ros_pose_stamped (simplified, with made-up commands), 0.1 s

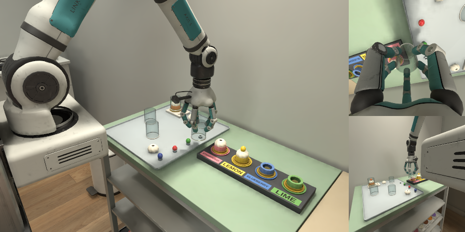R 544 -12 126, 0 1 -100, 90 44 0, 49, tips 0 -33 146, 31 -10 146, 19 26 146, -19 27 146, -32 -11 146. Base. Camera -28 -618 581, 54 71 -45, 80 -60 0
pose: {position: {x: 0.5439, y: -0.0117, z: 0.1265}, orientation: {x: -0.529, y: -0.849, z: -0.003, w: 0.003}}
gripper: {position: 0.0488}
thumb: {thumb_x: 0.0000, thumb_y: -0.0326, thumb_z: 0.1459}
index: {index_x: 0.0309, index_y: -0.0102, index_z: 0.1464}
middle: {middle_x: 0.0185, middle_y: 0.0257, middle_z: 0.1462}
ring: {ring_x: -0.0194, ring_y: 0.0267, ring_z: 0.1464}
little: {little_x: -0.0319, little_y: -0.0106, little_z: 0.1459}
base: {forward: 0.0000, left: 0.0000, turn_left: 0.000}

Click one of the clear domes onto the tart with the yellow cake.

pose: {position: {x: 0.5660, y: -0.0578, z: 0.1385}, orientation: {x: -0.529, y: -0.849, z: -0.001, w: 0.001}}
gripper: {position: 0.0341}
thumb: {thumb_x: 0.0000, thumb_y: -0.0259, thumb_z: 0.1437}
index: {index_x: 0.0197, index_y: -0.0064, index_z: 0.1421}
middle: {middle_x: 0.0118, middle_y: 0.0165, middle_z: 0.1420}
ring: {ring_x: -0.0124, ring_y: 0.0169, ring_z: 0.1420}
little: {little_x: -0.0218, little_y: -0.0069, little_z: 0.1422}
